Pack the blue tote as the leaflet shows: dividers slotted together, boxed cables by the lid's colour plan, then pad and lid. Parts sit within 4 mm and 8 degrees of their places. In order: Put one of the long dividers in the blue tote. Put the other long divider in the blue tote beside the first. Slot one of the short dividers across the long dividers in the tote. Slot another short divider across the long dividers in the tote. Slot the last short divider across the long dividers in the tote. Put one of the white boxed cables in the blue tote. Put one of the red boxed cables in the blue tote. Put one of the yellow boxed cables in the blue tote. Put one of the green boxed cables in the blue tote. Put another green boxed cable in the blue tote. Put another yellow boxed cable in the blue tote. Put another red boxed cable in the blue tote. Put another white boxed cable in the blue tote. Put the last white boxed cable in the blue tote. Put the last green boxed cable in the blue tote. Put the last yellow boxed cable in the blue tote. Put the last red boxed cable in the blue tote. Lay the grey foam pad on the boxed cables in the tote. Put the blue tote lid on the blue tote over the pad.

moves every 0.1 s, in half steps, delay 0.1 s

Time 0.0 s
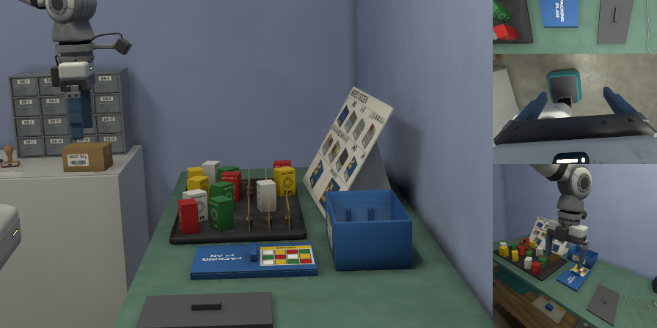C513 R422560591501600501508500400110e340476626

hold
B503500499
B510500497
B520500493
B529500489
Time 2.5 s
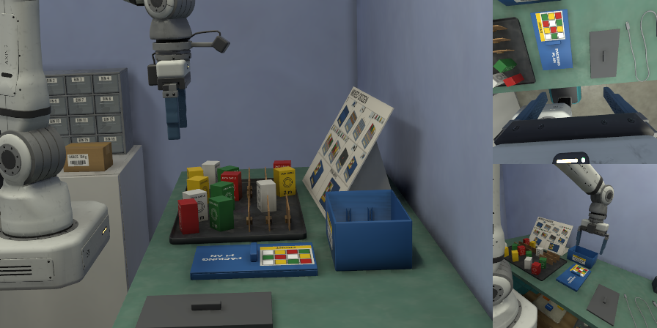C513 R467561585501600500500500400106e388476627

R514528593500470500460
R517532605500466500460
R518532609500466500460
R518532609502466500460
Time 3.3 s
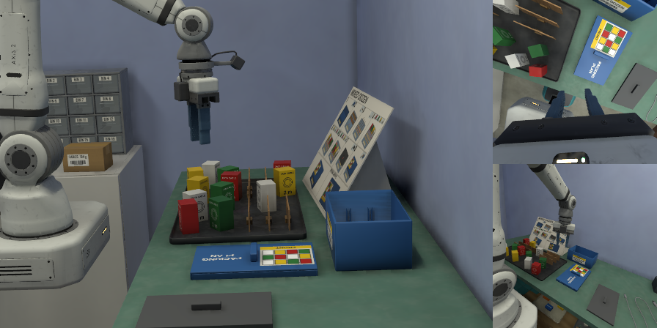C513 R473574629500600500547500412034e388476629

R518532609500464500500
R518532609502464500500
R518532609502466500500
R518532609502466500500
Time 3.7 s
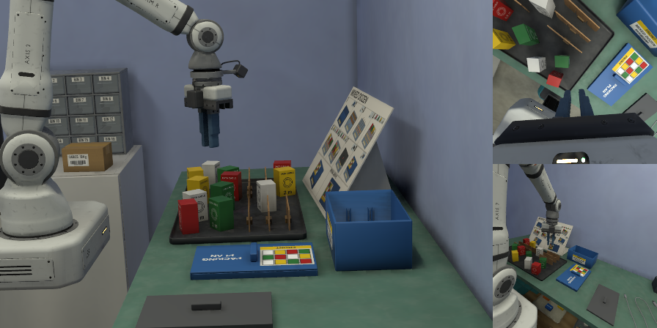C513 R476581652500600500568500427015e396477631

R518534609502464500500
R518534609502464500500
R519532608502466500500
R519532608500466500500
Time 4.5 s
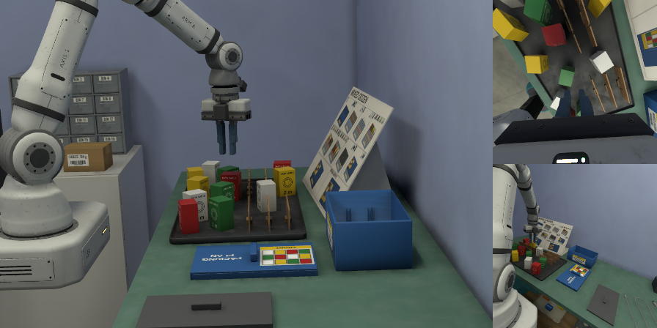C513 R483595701499600499596500473015e421487655

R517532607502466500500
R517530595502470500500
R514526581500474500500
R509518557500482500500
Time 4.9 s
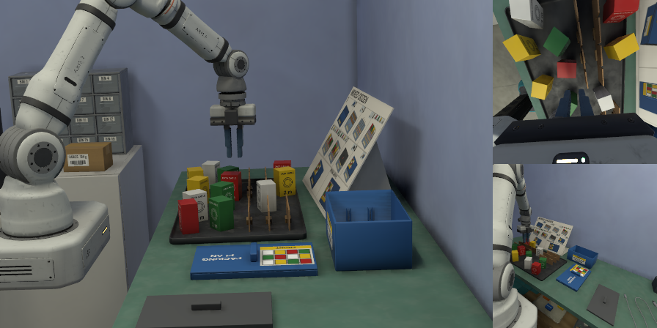C513 R486602721499600499600501495015e428495668

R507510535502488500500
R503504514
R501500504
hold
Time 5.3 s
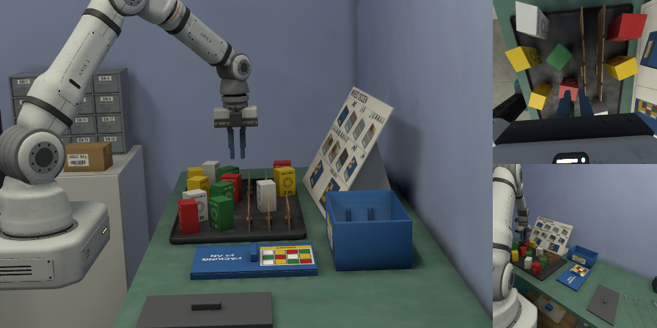C513 R487603726499600500600501501015e430497671

hold
hold
R509506515
R519512533
R529522553500502500500
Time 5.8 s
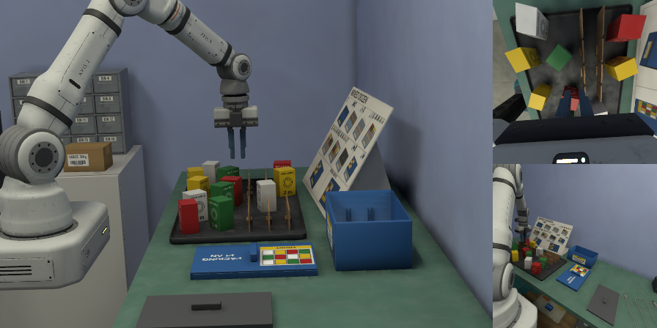C513 R488604728499600500600501501015e432500673

R532528561
R523542542
R512556520
R503562505
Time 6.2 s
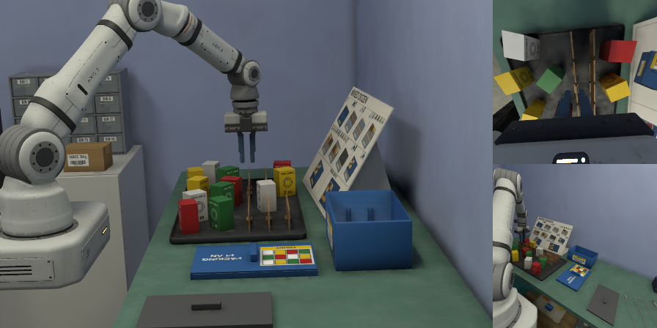C513 R494612738499600499600501500015e437509681

R500560502
R500546500
R500528498500500500485
R500514498
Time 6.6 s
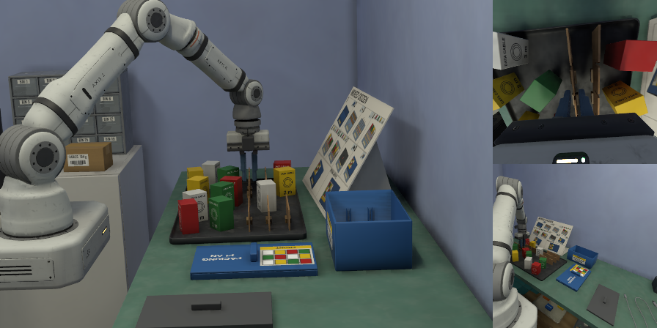C513 R494623738499600500600501500015e440513684

R500506500
hold
hold
hold
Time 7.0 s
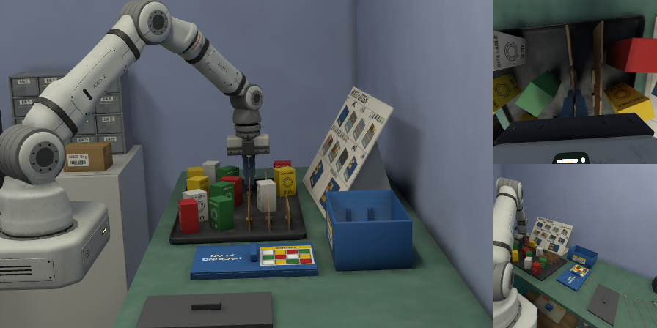C513 R494624738499600500600501500002e440514684

hold
R500480500
R500458500
R502428498
R503406493
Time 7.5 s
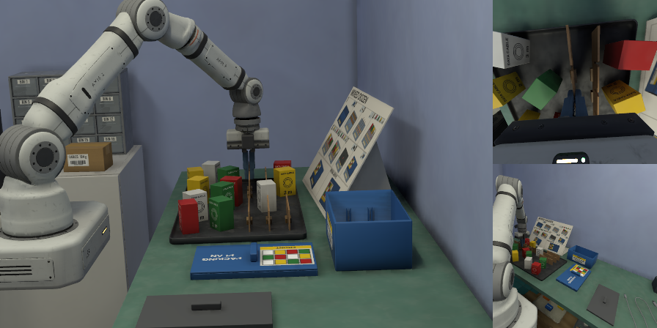C513 R494618738499600500600501500002e439512683

R513406471
R526420446
R538444423
R544464412
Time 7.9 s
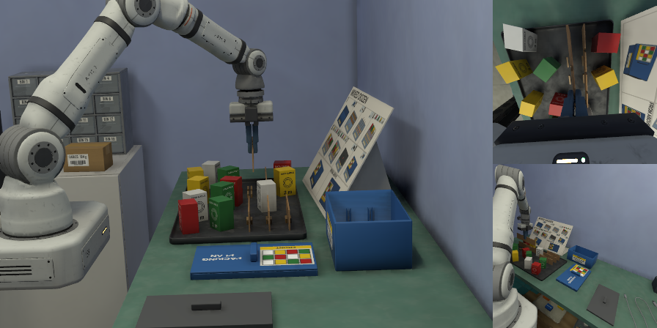C513 R498600730499600500600501500002e436504675

R546480405
R548490403
R546496403
R546498403
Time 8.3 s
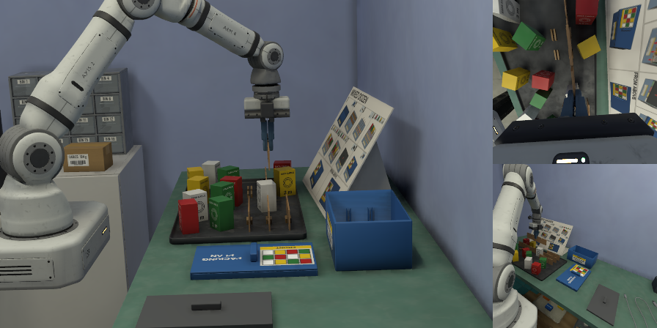C513 R508596710499600500600501500002e438499665

R548498403
R548498403500502500500
R548498403
R546498403
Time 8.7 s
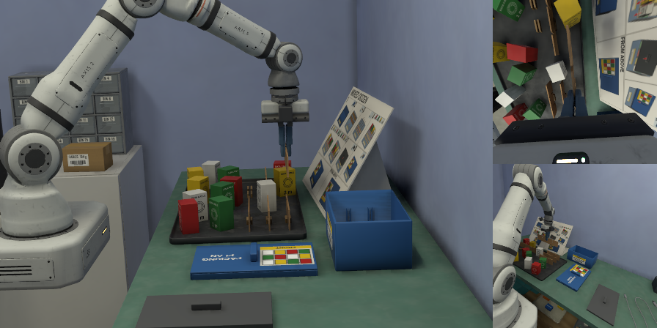C513 R519595689499600500600501499002e442498655

R546498403
R548498403
R548498403
R546498403
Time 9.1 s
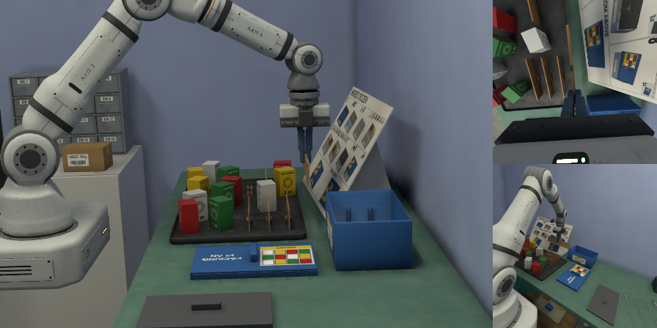C513 R530595666499600500600501499002e448500644

R548498403
R548498403
R546500403
R546498403
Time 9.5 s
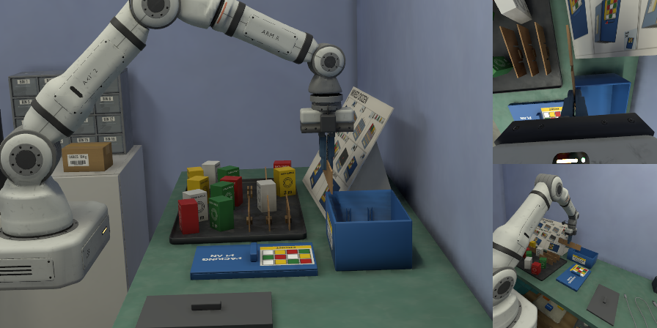C513 R541595645499600500600501499002e454505635

R548498403498502500500
R548498403
R548500405
R546498405
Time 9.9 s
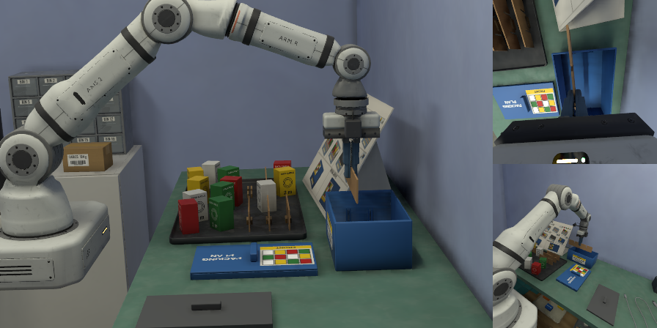C513 R551594624499600500600501499002e462513626

R540498417
R533500430
R523500453
R515500471
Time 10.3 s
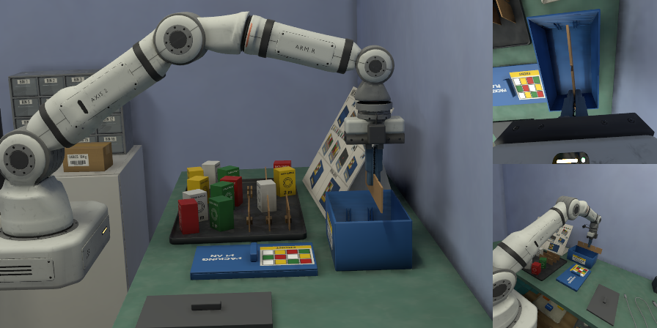C513 R558594610499600500600501498002e467520620

R506498487
hold
hold
hold
R500500500
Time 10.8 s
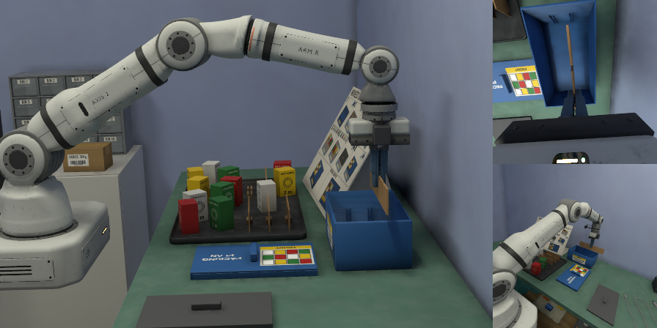C513 R560594607499600500600501499002e469523618

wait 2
R505504526
R510508549498502500500
R509512555494502499500
R503514546492500500500
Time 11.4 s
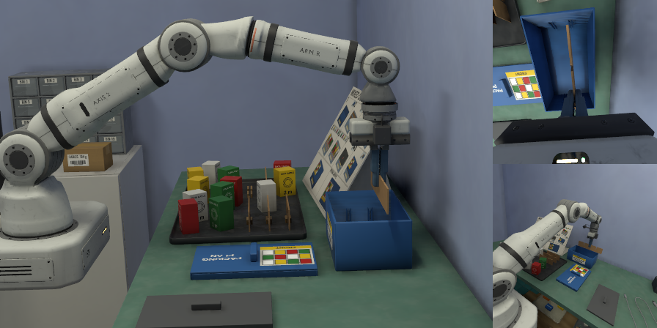C513 R561595612499600499600501498002e470524621

R500516533
R500520522496500501500
R500518512498500500500
R500512510
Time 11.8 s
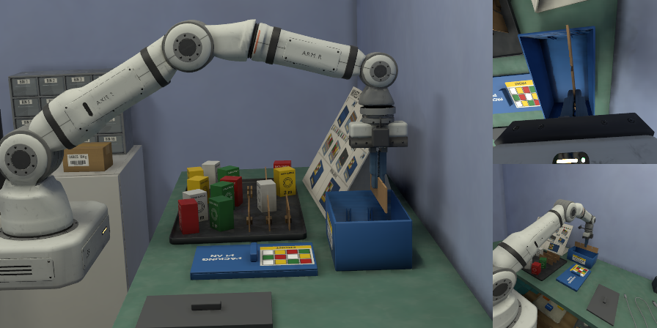C513 R561600620499600494600501498002e470525626

R500514508504500499500
R499524504506500499500
R500536500508500500500
R500538498510500500500
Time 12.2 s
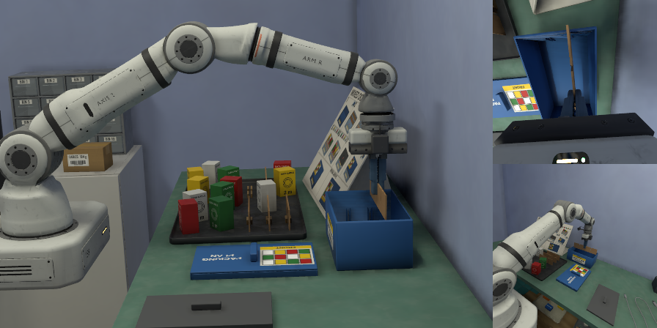C513 R561603621499600496600501498002e471525626

R500526498
hold
hold
hold
